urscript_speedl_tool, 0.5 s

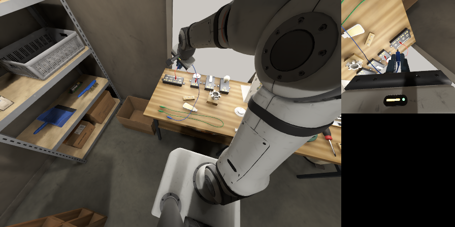R 49 395 563, -9 85 51, -69 -43 59, 11. Base. Camera 707, 0 85 53, 100 0 0

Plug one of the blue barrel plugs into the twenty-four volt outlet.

speedl(in_tool([-0.117, 0.034, 0.249, 0.14, -0.52, -0.76]), a=5)
rq_move(254)
set_base([0.000, 0.000, 0.000])
